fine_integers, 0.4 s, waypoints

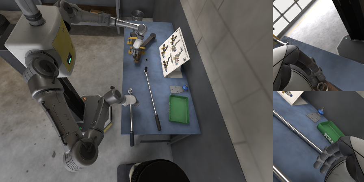R 486 -227 145, 0 0 -100, 99 17 0, 43, tips 14 21 134, 25 81 135, 7 80 136, -11 81 131. L 571 343 97, 0 -1 -100, 49 87 -1, 24, tips 15 -31 134, 26 -71 136, 6 -70 135, -11 -44 71. Base. Camera 442 -614 1025, 10 49 -87, 99 -8 7
48637,-22697,14528,-20222,-24020,-55,4306,1372,2103,13408,2505,8052,13503,653,8007,13553,-1129,8105,13093,57090,34255,9699,8009,30325,-109,2368,1525,-3057,13435,2590,-7052,13573,647,-7037,13513,-1074,-4380,7138,0,0,0

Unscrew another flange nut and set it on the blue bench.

48637,-22671,14533,-20221,-24019,-54,4322,1350,2013,13451,2507,8047,13505,655,8000,13554,-1132,8100,13095,57066,34297,9692,8029,30398,-33,1933,1625,-3457,13435,2593,-6544,13574,647,-6737,13513,-1034,-4410,7068,-6,2,3
